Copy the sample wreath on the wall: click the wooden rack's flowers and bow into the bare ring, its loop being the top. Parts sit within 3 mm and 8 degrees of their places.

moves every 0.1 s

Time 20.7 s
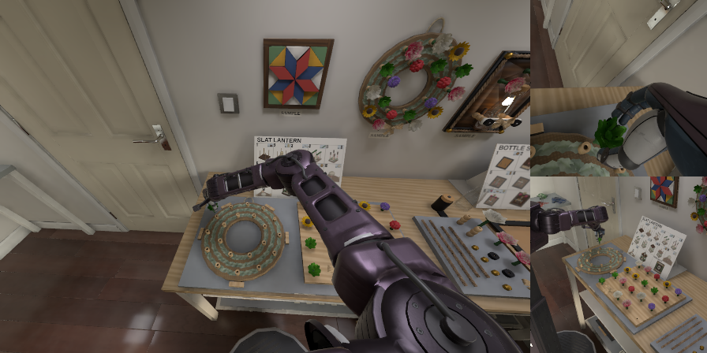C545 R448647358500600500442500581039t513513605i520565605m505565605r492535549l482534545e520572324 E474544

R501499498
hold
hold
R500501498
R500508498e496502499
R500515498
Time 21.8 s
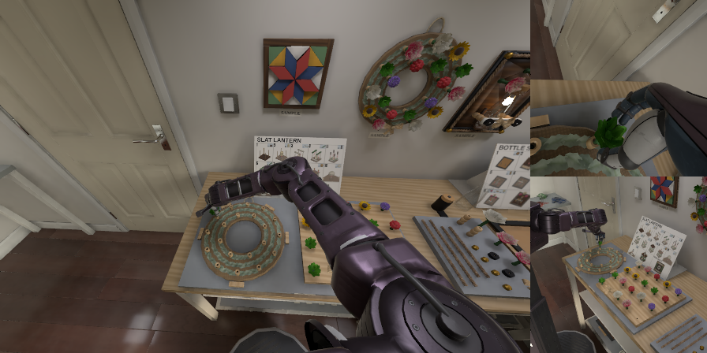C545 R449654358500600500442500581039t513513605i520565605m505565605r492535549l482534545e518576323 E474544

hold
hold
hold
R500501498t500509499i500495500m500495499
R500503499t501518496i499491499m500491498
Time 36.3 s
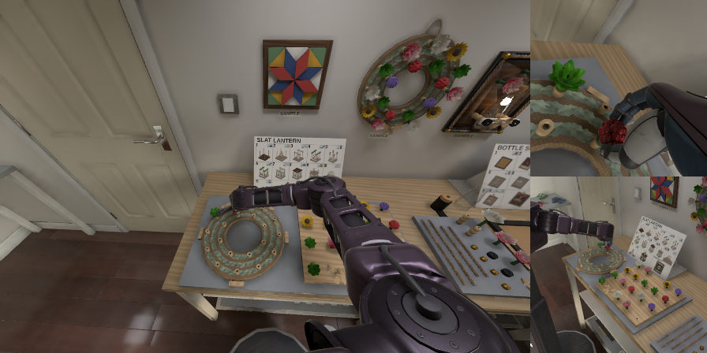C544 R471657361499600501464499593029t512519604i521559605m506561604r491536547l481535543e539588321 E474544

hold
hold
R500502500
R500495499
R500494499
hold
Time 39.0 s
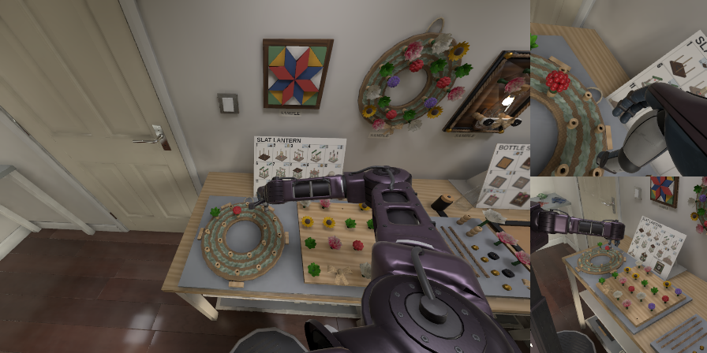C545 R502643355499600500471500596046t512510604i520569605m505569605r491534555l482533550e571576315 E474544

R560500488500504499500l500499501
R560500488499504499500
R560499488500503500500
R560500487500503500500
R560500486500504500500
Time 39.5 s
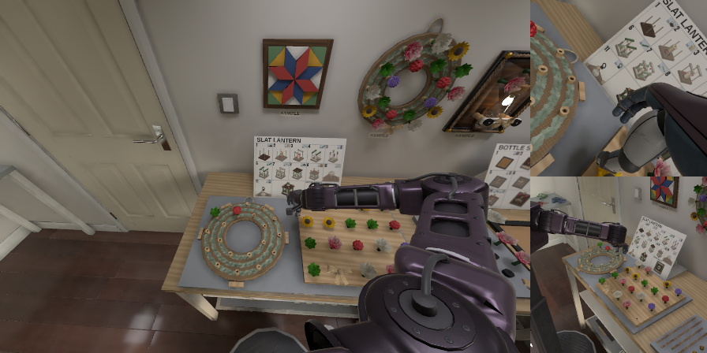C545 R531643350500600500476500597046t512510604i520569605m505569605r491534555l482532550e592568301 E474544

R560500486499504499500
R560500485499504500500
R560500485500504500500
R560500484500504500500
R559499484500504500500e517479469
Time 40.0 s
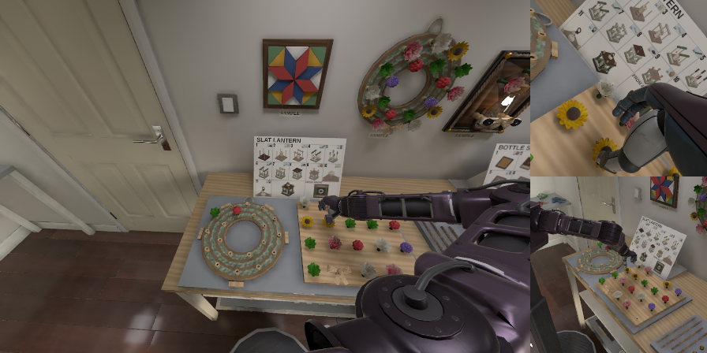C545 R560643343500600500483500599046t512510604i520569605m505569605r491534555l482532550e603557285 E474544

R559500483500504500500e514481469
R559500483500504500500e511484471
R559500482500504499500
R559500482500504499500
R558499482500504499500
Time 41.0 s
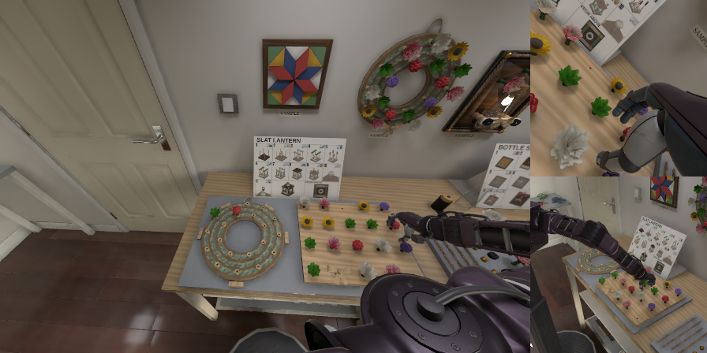C545 R616643326499600500495500600046t512510604i520569605m505569605r491534555l482532550e610548262 E474544

R539506486500503499500
R529513489
R517517494500501500500
R508516497
R502510500
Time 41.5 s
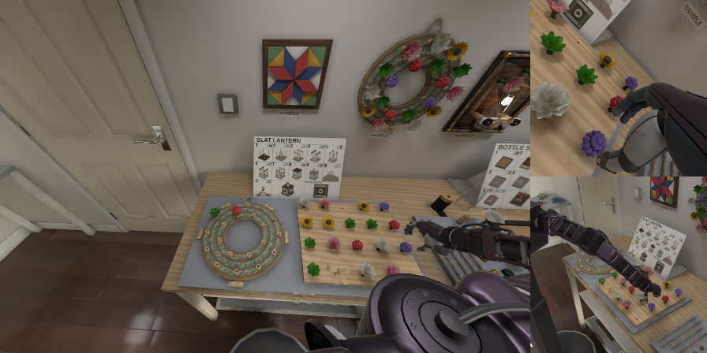C545 R629649321499600500498500600046t512510604i520569605m505569605r491534555l482532550e611555260 E474544

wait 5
R498500501
hold
R498499501
hold
hold
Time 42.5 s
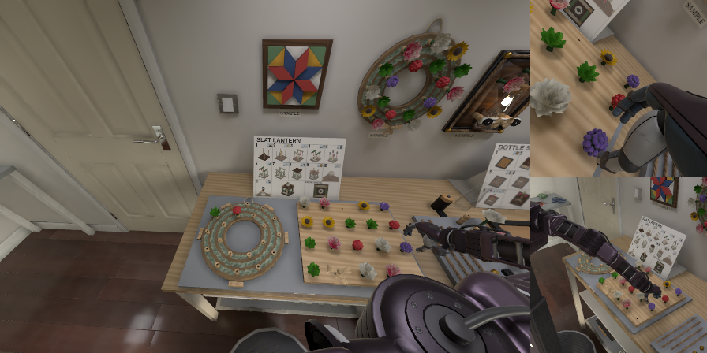C545 R629650322500600500498500600046t512510604i520569605m505569605r491534555l482532550e611556261 E474544

hold
hold
Re500498505
Re499496509
hold
hold
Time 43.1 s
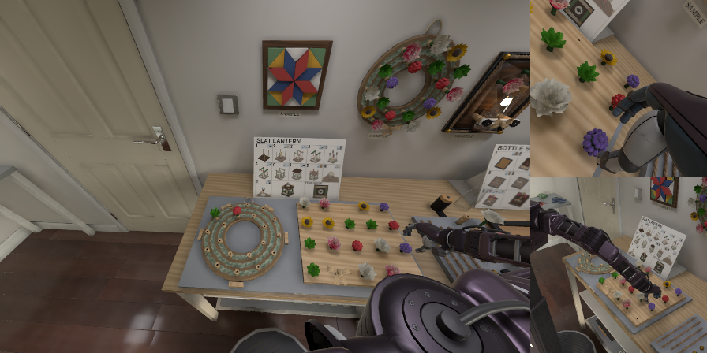C545 R629651322500600500498500600046t512510604i520569605m505569605r491534555l482532550e611555263 E474544

hold
hold
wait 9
R499513500e496502524
R499525500t500505500i500495500m500495500
R500528500500501499500
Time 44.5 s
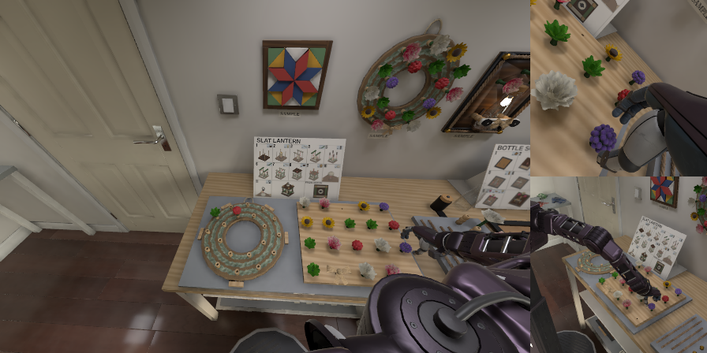C545 R629655321499600500498500600044t512511604i520568605m505567605r491534555l482532550e610557269 E474544

R500520502t500501500i500499500m501500500
R499510499t501505500i499498500m500499500r500500499l501501499
R498503500t500502500i500498500m500498500r500499500l501500500
Rt500503500i500498500l500500499
Rt500503500i500496500m500496500r500500501
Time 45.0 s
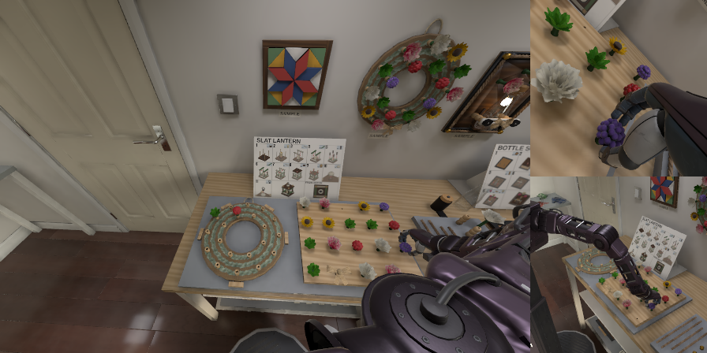C545 R630660322500600500499500600035t512516604i520564605m505563605r491534555l482533550e606559278 E474544

Rt500504500i500496500m500495500
Rt501500500i500501500m501500500
Rt500505499i500499500m500499499r500500499
Rt500507499r500500497l501501498
Rt500507499i499497499m500497499
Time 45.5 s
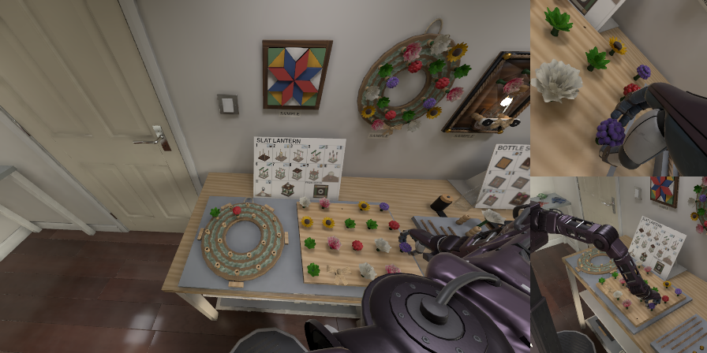C545 R630660322500600500499500600033t513517604i520563605m505562605r491534554l482533549e606559278 E474544

Ri499496499r500500498l501500498
Rr500500498l500500498
Rr500500498
Rr500500498l500500498
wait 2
Ri500497500r500501499l500501499
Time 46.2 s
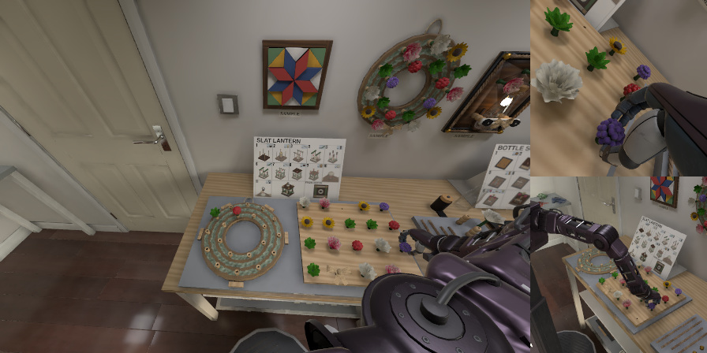C545 R629661322500600500499500600032t513517604i520563605m506562605r492534550l482533545e606559278 E474544

R499493500
R499482499
R499469499
R499458499e505468480
R495455502e502465485
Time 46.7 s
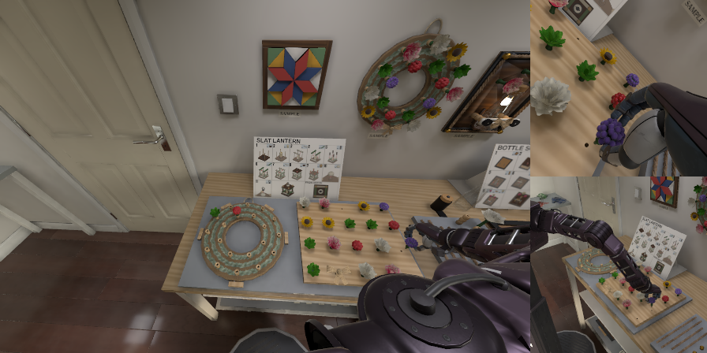C545 R630649321500600500499500600032t513517604i520563605m506562605r492535550l482534544e609551270 E474544

R488456506
R478465512
R468476516
R458487520
R450494523
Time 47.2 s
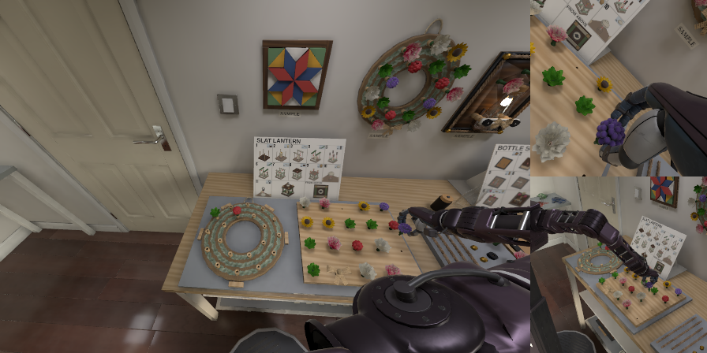C545 R617636328500600500499500600032t513517604i520563605m506562605r492535550l482534544e609539266 E474544

R444498525
R441500525
R440500523e502524507
R439500522e499521516
R439500521
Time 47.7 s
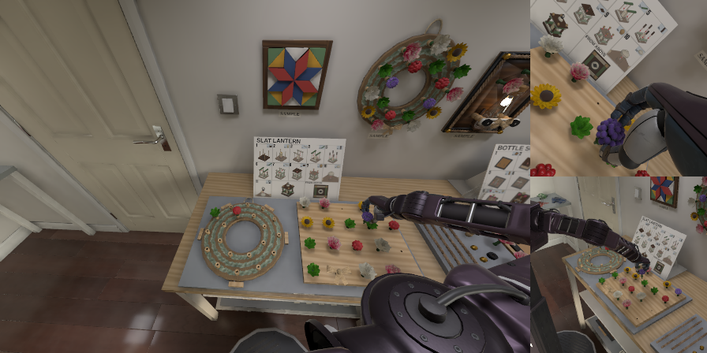C545 R589636339500600500499500600032t513517604i520563605m506562605r492535550l482534544e610549267 E474544

R438500519
R438500518
R438499516
R438499515
R437500513
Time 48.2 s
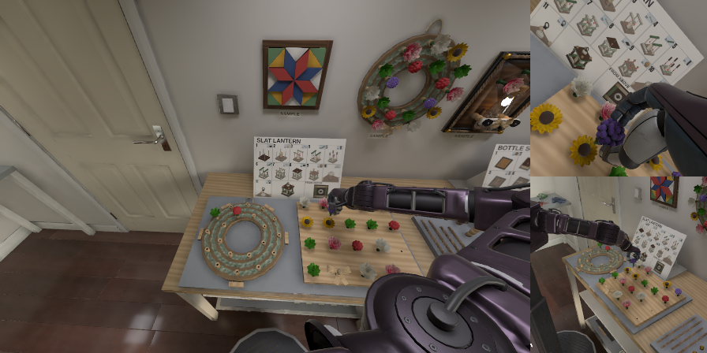C545 R560636347500600500499500600032t513517604i520563605m506562605r492535550l482534544e605556282 E474544

R437500512
R436500511
R437499509
R437499507
R436500505e459512540
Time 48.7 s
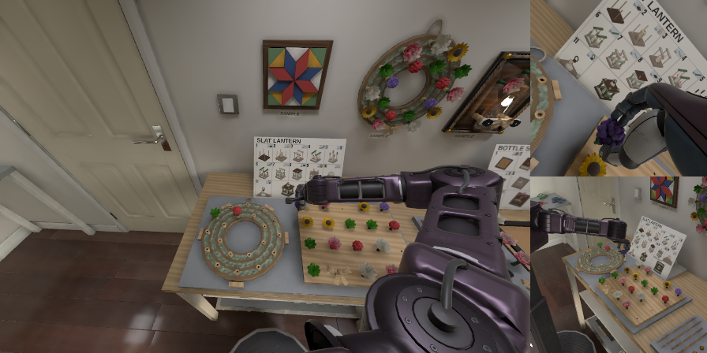C545 R534636352500600500499500600032t513517604i520563605m506562605r492535550l482534544e591564302 E474544

R436500504e455507539
R437499503
R437499501
R437500499
R436500497e444505524
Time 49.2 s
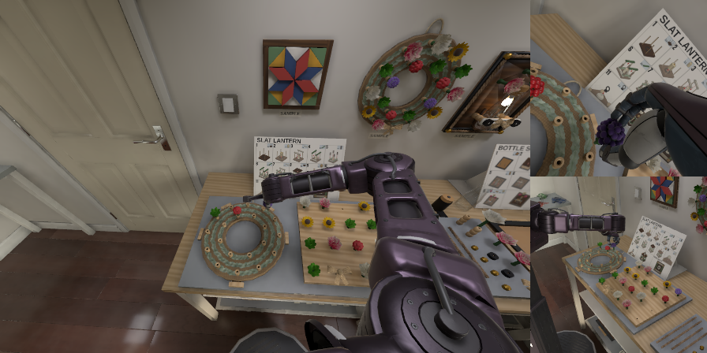C545 R501636353500600500499500600032t513517604i520563605m506562605r492535550l482534544e567569319 E474544

R437500496e439495522
R436499495e433483520
R439499494e434481514
R443498493e437479508
R450501493e443486502
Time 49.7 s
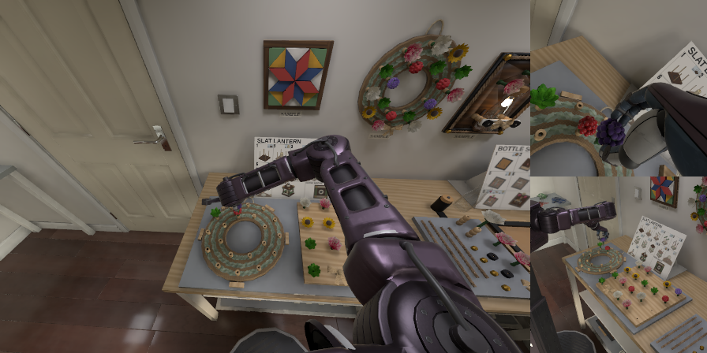C545 R472636351500600500499500600032t513517604i520563605m506562605r492535550l482534544e537563327 E474544

R456505493e452496498
R465513493e461509495
R473522494e472516494
R483525496
R491523498
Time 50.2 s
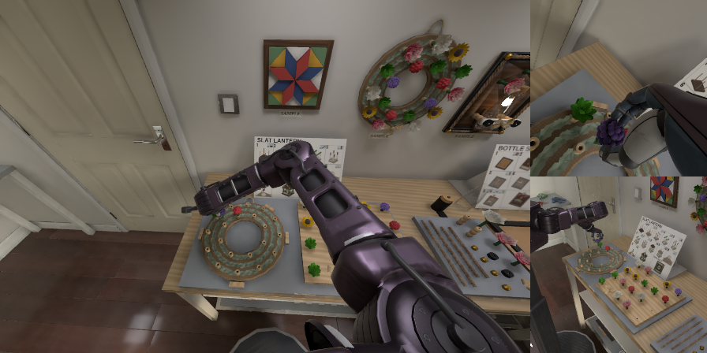C545 R459644349500600500499500600032t513517604i520563605m506562605r492535550l482534544e519566325 E474544

R497515498
R499508498
hold
hold
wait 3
R501499498
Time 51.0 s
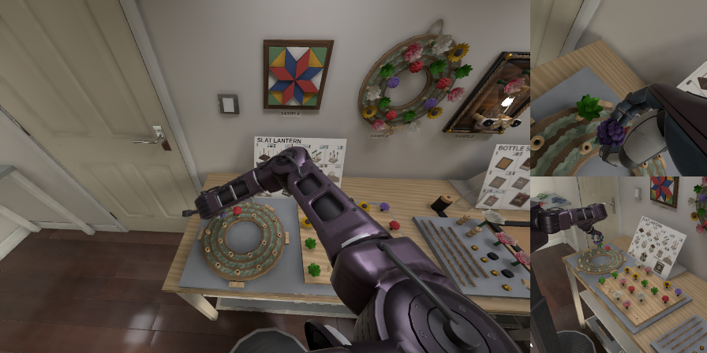C545 R458647349500600500499500600032t513517604i520563605m506562605r492535550l482534544e518569324 E474544

R501499497
hold
hold
hold
R499508499
R499515499
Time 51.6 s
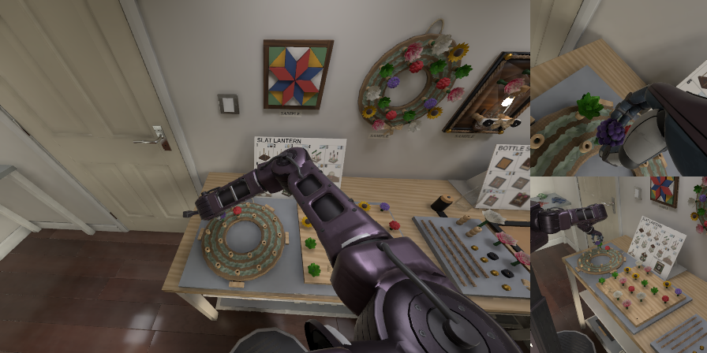C545 R458649349500600500499500600032t513517604i520563605m506562605r492535550l482534544e518570324 E474544

R499517498
R499513498
R499510498
R500508499
R500505499
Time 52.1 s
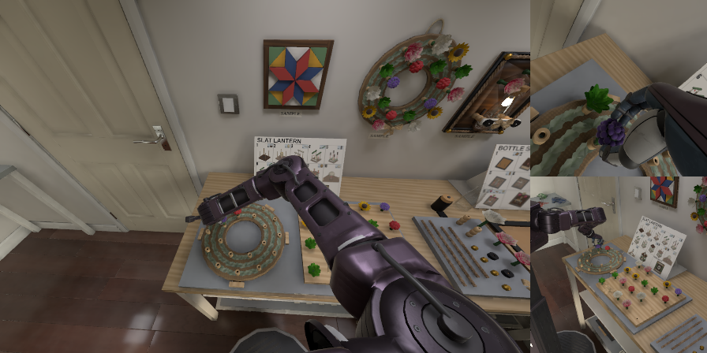C545 R458655348500600500499500600032t513517604i520563605m506562605r492535550l482534544e517575322 E474544

hold
hold
hold
R500501499t502516497i500492499m499492499l500500501
R500503499t504529490i499485497m499486496
R500505499t505539482i498479494m499480492r500501499l501500500
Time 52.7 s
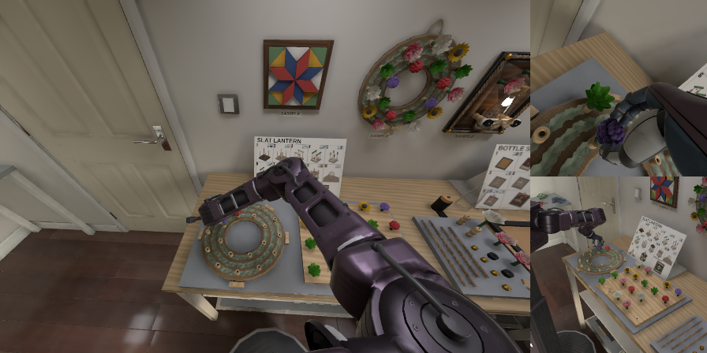C545 R458656349500600500499500600030t513519604i521562605m505561605r492535550l482534545e517576322 E474544

R500505499r500501498l500500499
R500506499t505539481i497478493m499480492l500501498e497501499
R500509499r500501498
R499511500m500480492
R500512500
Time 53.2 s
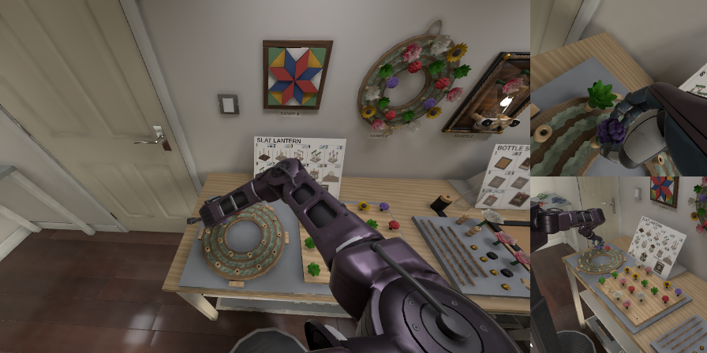C544 R458657349499600501499499600029t513519604i521561605m504560604r492536547l482535543e515576323 E474544

R500512500
hold
hold
R500502499
R500495499
R499494500
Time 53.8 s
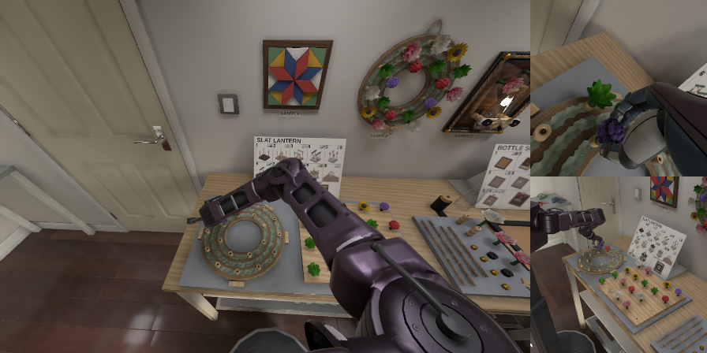C545 R458657349499600500499500600029t513519604i521561605m504560604r492536547l482535543e516576323 E474544

hold
hold
hold
hold
hold
R499500498t501522494i498489498m501490497
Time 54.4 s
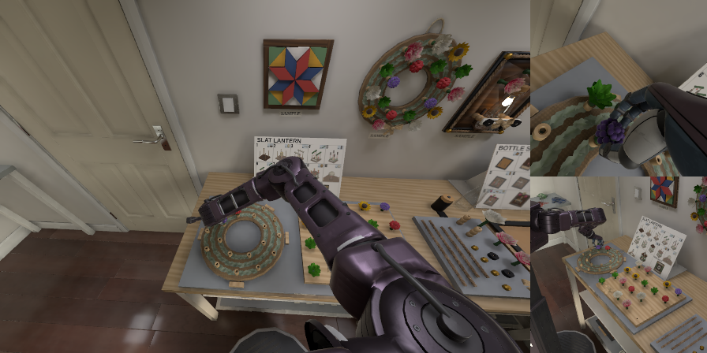C545 R458656348500600500499500600029t513519604i521561605m504560605r492536547l482535543e516575322 E474544

R499502498t500501500i500500501m500499500
Rt500498500i500502500m500502500
R500499499t500497500i500504500m499504500
R500495499t500490499i500510499m500510500r500500501l500500501
R500489499t500497500i500504500m500504500r500500503l500500502
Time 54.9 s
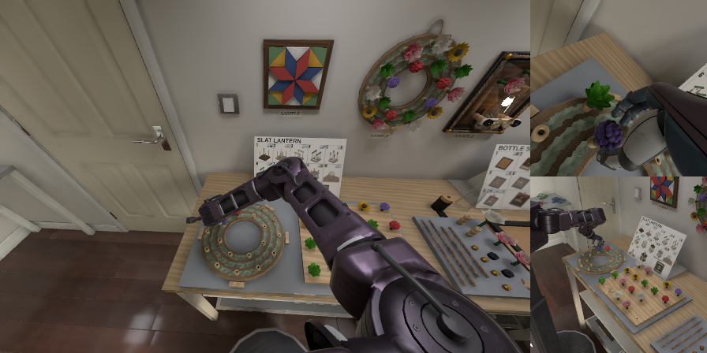C545 R458656349500600500499500600044t513511604i521568605m504567605r492536548l481535543e516575322 E474544

R501481499t500488500i500512500m501513500l500498504
R503474499t500492500i499507500m501508500r500498505l501497503e508481506
R512471502500498500500t499494500r500498504l501498504e517478508
R524474505500497500500r500500503e528477509
R537483509500496500500r500500502l500500502e539483508
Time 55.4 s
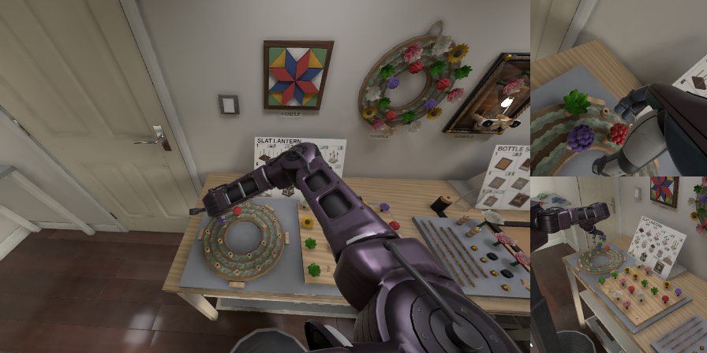C545 R465645350500600500496500600061t513502604i520576605m505576605r492535554l482533549e523568325 E474544

R546492511500495500500e545486506
R553498513500494499500l500500501
R555500513500493499500r500499501
R557499514500493500500
R557499514500493500500
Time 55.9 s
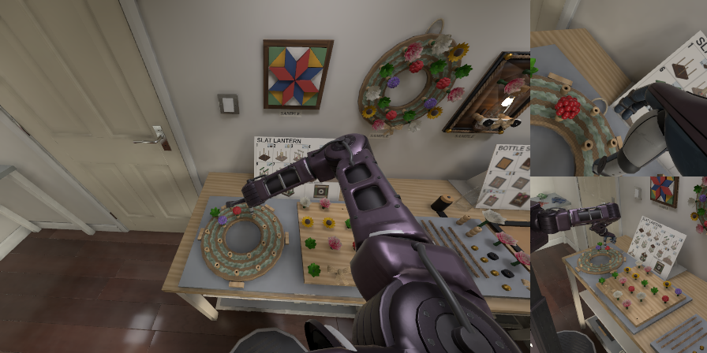C545 R487643356500600500487500599061t512502604i520576605m505576605r492534555l482533550e547562326 E474544

R557500514500494500500
R557500514500494500500
R556499515500494500500e551501479
R557499515500493500500e549502476
R557499515500493500500e540499478
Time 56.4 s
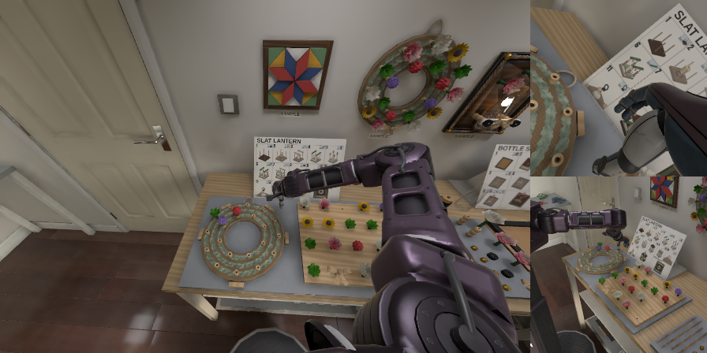C545 R517644364500600500475500597061t512502604i520576605m505576605r492533555l482533550e572562318 E474544

R557500514500494500500e535498478
R554499514500494500500e530499479
R551500512500495500500e524499482
R543502511501495500500e517500486
R534506509501496499500e510503491
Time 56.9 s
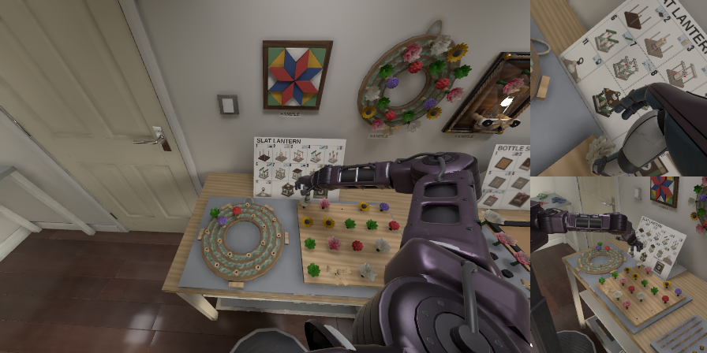C545 R539644370499600500467500594061t512502604i520576605m505576605r492533555l482533550e585561308 E474544

R521511505e503506497
R511512502500499500500e498506502
R503509500
hold
hold
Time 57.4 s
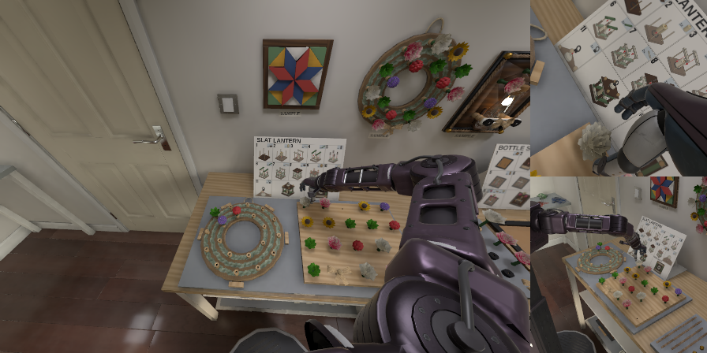C545 R546648372500600500465500594061t512502604i520576605m505576605r492533555l482533550e585562308 E474544

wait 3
R499500500
hold
hold
R499499499
hold
hold
R499513499
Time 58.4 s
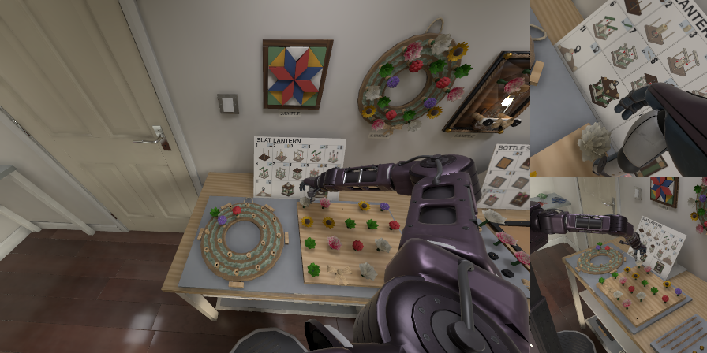C545 R545648372500600500465500594061t512502604i520576605m505576605r492533555l482533550e585562308 E474544

R499525499t500505500i500494500m500495500
R499529499
R499521499t500505500
R499511499t500504500i500498500
Rt501500500
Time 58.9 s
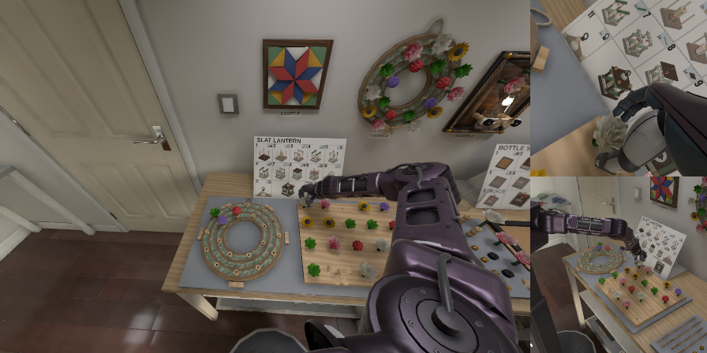C545 R545658372499600500465500593050t513508604i520570605m505571605r492533555l482533550e582568310 E474544

Rt500501500
Rt500505500i500495500m500495500
hold
Rt499500500i500500501m500498500
Rt500505500i500499500
Rt501508499i500497499m500498499r500500498l501500498
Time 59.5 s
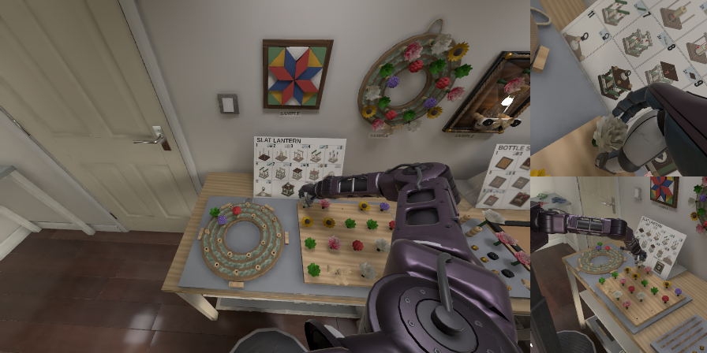C545 R545658372500600500465500594048t512508605i520569606m505569606r492533555l482533550e582569310 E474544

hold
Ri499496500m500496500r500500497l501500498
Rt500507500m500496500l500500498
Rr500500498l500500498
Rr500500498l500500498
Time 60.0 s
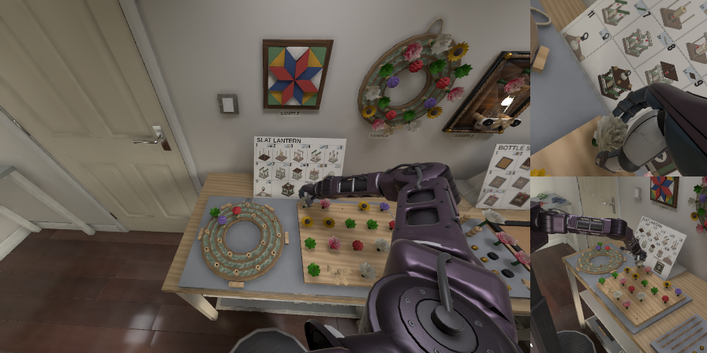C545 R545658372500600500465500594046t513510605i520568605m505569606r492533552l482533546e582569310 E474544

R500493499
R500482499
R500470499
R499461498r500501499l500501499
R495458498
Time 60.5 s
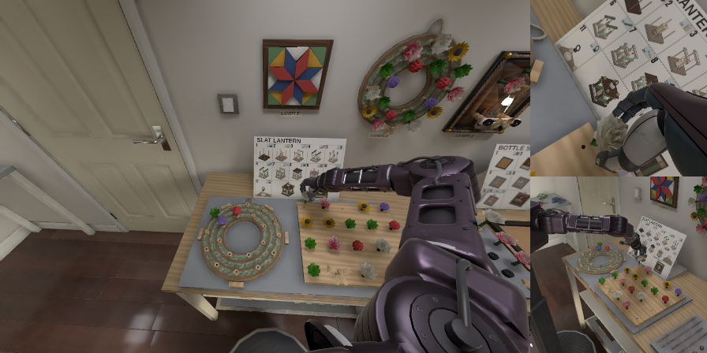C545 R545646372500600500465500594046t513510605i520568605m505569606r492534550l482533545e585563308 E474544

R489458499
R479464500
R469474500r499501499l500501500
R456485501
R448493502
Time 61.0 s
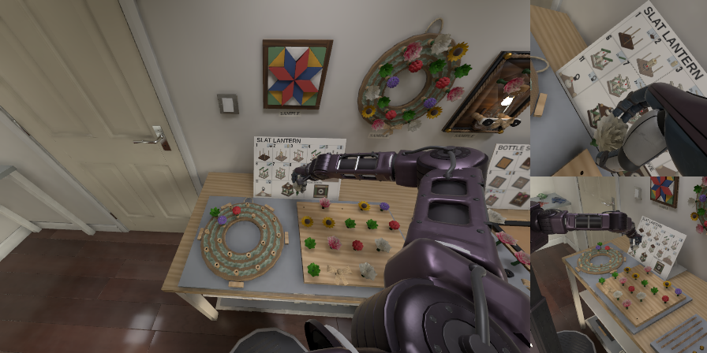C545 R532633373500600500465500594046t513510605i520568605m505569606r491535549l482534545e585558309 E474544

R442498502
R439500501
R438500501
R438499501
R441499501e455503520
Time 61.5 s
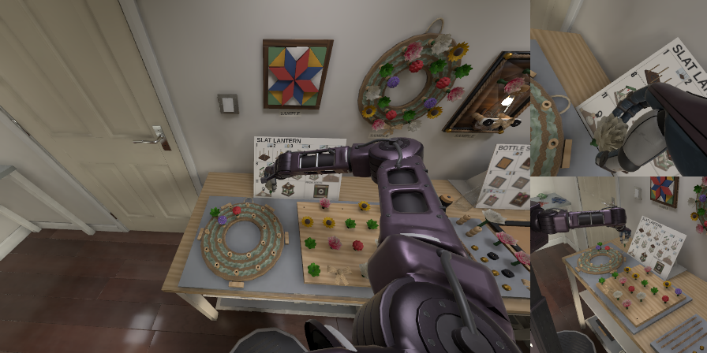C545 R504633374500600500465500594046t513510605i520568605m505569606r491535549l482535545e567560320 E474544

R446499501
R451502501
R457507501
R466515500
R475522500
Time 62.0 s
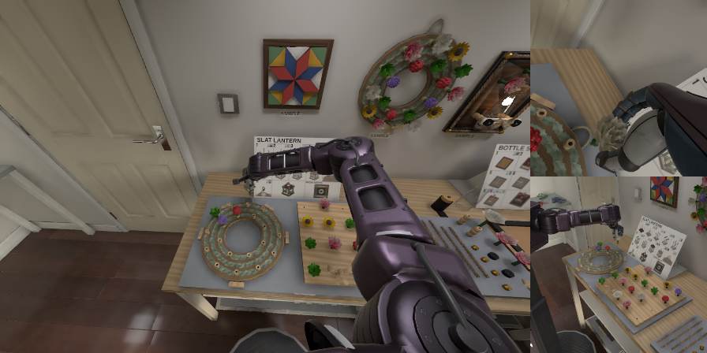C545 R484637375500600500465500594046t513510605i520568605m505569606r491535549l482535545e549563325 E474544

R485525499
R492522499
R497514498
hold
R500501499
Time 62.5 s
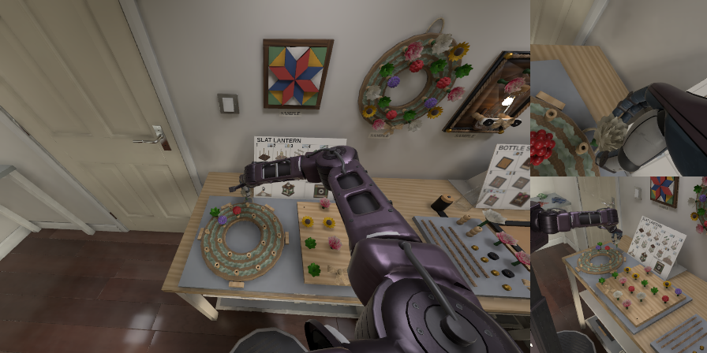C545 R481645375500600500465500594046t513510605i520568605m505569606r491535549l482535545e543569325 E474544

Re499497500
hold
hold
hold
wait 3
R500498498
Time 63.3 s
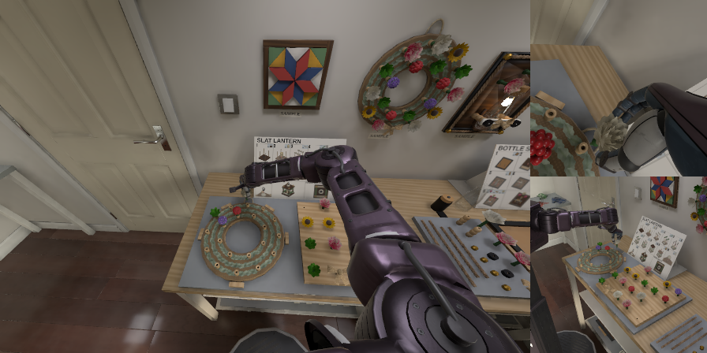C545 R481646375500600500465500593046t513510605i520568605m505569606r491535549l482535545e542569325 E474544

hold
hold
hold
R499508499
R499515498
R499518498
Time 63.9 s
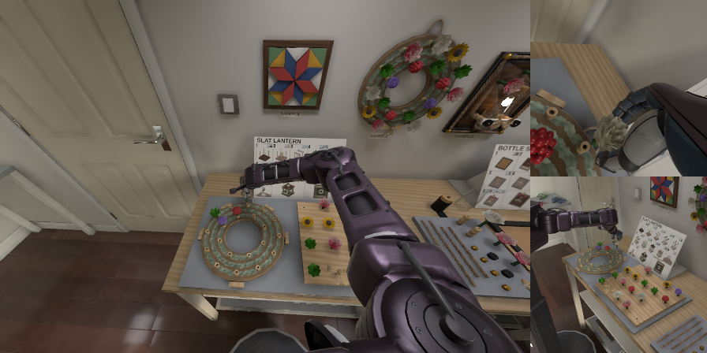C545 R481648375500600500464500593046t513510605i520568605m505569606r491535549l482535545e542571325 E474544

R500513499
R500510499
R500508499
R499505498
hold
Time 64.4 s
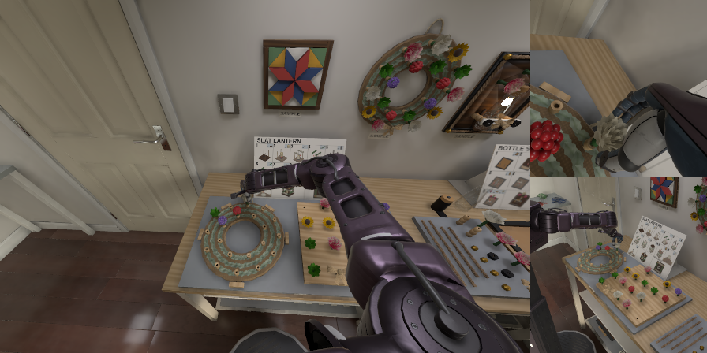C545 R481653375500600500465500593046t513510605i520568605m505569606r491535549l482535545e540575324 E474544

hold
hold
R500501499t500514498i500493499m500493498
R500503499t500524495i500488498m500489497
R499504499t501528494i499486498m500487497r500501499l500500499
R499504499t502529494i499486498m500486497
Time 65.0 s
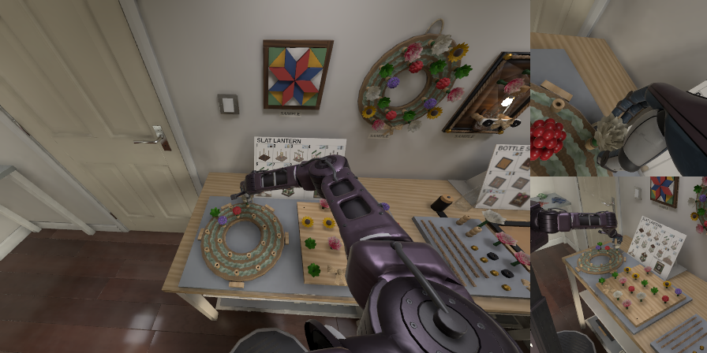C545 R481654374500600500464500593044t512511604i521567605m505568605r491535549l482535545e540575324 E474544

R500506499t503529493m500485496r500501498
R501509499l500500499
R501512499m500486497
R501513499
R501513500
